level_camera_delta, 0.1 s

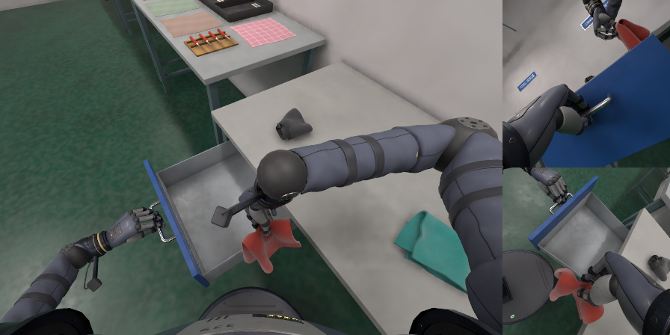R 23 484 182, 23 91 -34, -52 41 75, 5, tips 13 29 125, 22 49 125, 3 49 127, -13 47 122, -28 49 110. L -288 665 254, 65 64 41, -54 77 -34, 0, tips 14 -41 124, 21 -52 124, 4 -52 125, -13 -55 121, -28 -56 109. Base. Head 0 54. Camera 1371, 0 81 59, 100 0 0

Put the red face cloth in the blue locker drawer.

R491532492500502500496t503524493i498490496m501493496r500500500l500501500 L499497498499500500500t505463479i499518491m500502499r501505498l502504499 B500500500 E500499
